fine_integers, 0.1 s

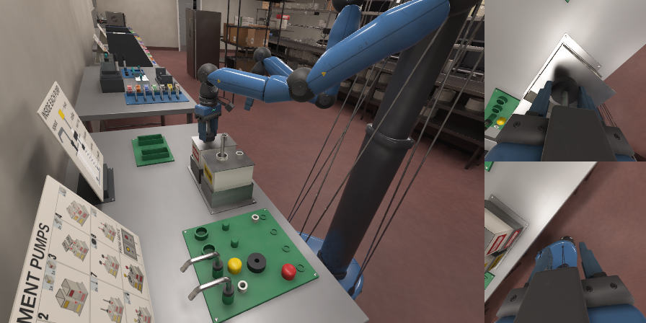R 373 -340 224, 15 -6 -99, -35 -94 1, 54. L 567 -102 179, 0 0 -100, -70 -72 0, 51. Base. Camera 591 757 589, -17 -84 -52, -99 14 9
37271,-34043,22381,30490,-5450,2478,5359,56747,-10187,17930,29072,-11804,-43,5076,0,0,0

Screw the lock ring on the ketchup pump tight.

37286,-34012,22387,30491,-5420,2472,5359,56785,-10195,17916,25833,-17820,-59,4602,5,7,4
